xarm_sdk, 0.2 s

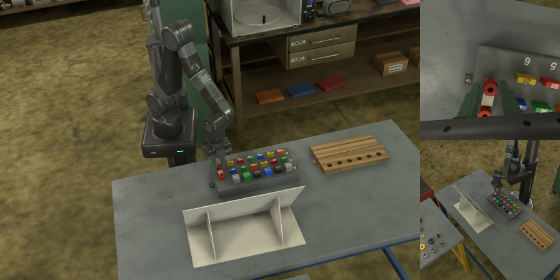R 401 251 83, 0 -1 -100, -48 88 -1, 30. Base. Camera 1804 365 1406, -76 -7 -64, -2 100 -9
arm.set_servo_cartesian([401.0, 251.5, 83.4, -179.7, -0.1, -151.1])
arm.set_gripper_position(229)
base.move(0.0, 0.0, 0.0)

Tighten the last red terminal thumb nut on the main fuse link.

arm.set_servo_cartesian([400.8, 251.8, 83.7, -179.7, 0.0, -148.9])
base.move(0.0, 0.1, 0.0)
